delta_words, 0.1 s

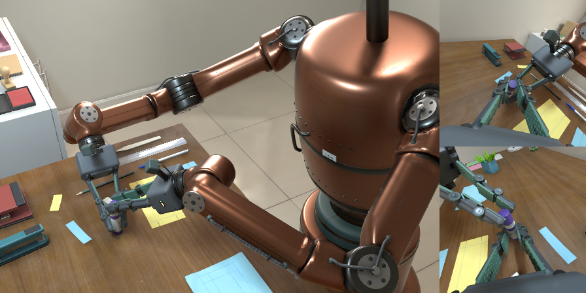R -252 888 875, 34 60 -72, -91 0 -42, 20. L -238 823 868, -84 49 23, 26 -1 97, 20. Camera 922, 0 61 80, 100 0 0

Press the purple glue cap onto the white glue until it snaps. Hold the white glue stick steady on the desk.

R right 1 up 1 tipaway 0 close 19 L left 4 down 4 away 1 tipnear 2 tipright 8 close 20
